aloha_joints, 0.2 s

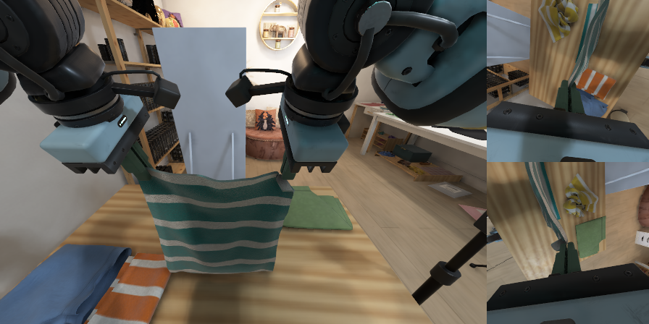R joints 148 26 -79 108 -80 101 -7, 452 -78 667, 39 0 -92, 92 0 39, 2. L joints 152 42 -84 115 -77 99 -17, 452 171 667, 39 1 -92, -92 1 -39, 3. Torso joints 385. Base. Head 0 29. Camera 213 0 815, 88 0 -48, 0 -100 0
[2.654, 0.735, -1.462, 2.003, -1.350, 1.728, -0.291, 0.03, 2.580, 0.458, -1.378, 1.883, -1.399, 1.768, -0.120, 0.02, 0.385, 0.000, 0.000, 0.000, -0.001, 0.499]

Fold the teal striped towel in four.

[2.638, 0.751, -1.455, 2.060, -1.278, 1.739, -0.240, 0.00, 2.563, 0.470, -1.374, 1.940, -1.323, 1.767, -0.062, 0.00, 0.385, 0.000, 0.000, 0.000, -0.001, 0.500]
